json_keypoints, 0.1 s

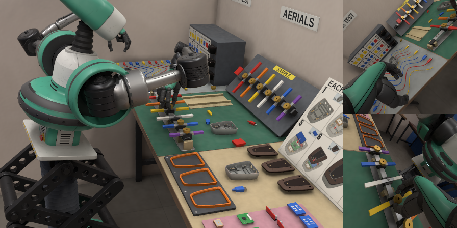R 420 6 74, 0 0 -100, -89 -45 0, 23, tips 15 29 124, 24 67 125, 7 67 125, -10 40 66, -21 39 59. L 398 500 173, 0 1 -100, -90 43 0, 50, tips 15 -14 125, 24 -79 125, 7 -80 125, -10 -40 66, -21 -39 59. Base. Camera -245 -1181 670, 45 79 -42, 88 -48 4
{"right": {"points": [420.4, 5.7, 193.6, 439.2, 15.6, 73.6, 401.0, -3.8, 73.6], "thumb": [14.9, 28.8, 124.2], "index": [24.0, 66.5, 125.3], "middle": [6.6, 66.9, 125.1], "ring": [-9.8, 40.2, 65.8], "little": [-21.2, 39.0, 59.3]}, "left": {"points": [398.4, 498.9, 293.0, 366.7, 514.7, 173.1, 430.1, 484.6, 172.9], "thumb": [15.1, -14.3, 124.6], "index": [23.6, -79.3, 125.2], "middle": [6.5, -79.7, 125.4], "ring": [-9.6, -40.2, 65.7], "little": [-21.5, -38.9, 59.5]}, "base": [0.0, 0.0, 0.000]}

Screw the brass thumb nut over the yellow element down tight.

{"right": {"points": [420.8, 5.4, 193.9, 431.6, 8.9, 73.9, 409.6, 2.1, 73.9], "thumb": [16.4, 45.8, 118.7], "index": [23.0, 58.6, 122.8], "middle": [5.6, 57.9, 122.1], "ring": [-9.8, 40.2, 62.8], "little": [-20.7, 39.0, 56.2]}, "left": {"points": [398.7, 498.9, 292.8, 367.1, 514.6, 173.0, 430.2, 484.6, 172.7], "thumb": [15.1, -13.8, 124.6], "middle": [6.6, -79.7, 125.4], "ring": [-9.7, -40.2, 65.7], "little": [-21.3, -38.9, 59.5]}, "base": [0.0, 0.2, 0.000]}
